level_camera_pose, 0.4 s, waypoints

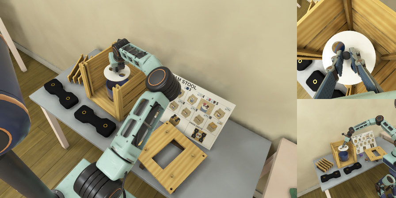R -128 851 904, -17 87 46, 94 0 34, 19. Base. Camera 1116, 5 78 63, 100 -6 0
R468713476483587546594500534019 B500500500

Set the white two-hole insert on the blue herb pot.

R467731479485587548595500530000
